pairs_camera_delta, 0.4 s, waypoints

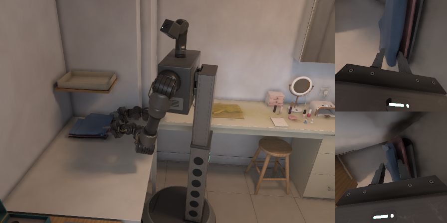R -418 36 2035, -92 14 36, 27 89 36, 35. L -427 130 1854, -88 9 46, 26 91 33, 35. Base. Camera 1062, 3 -89 -46

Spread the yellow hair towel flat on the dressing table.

R: position x=+75 y=-13 z=-29 rotation rx=+0.0 ry=+0.0 rz=-0.1 | L: position x=+71 y=-8 z=-38 rotation rx=+0.0 ry=-0.1 rz=+0.0 | base forward=-1 left=+0 turn_left=+0.0
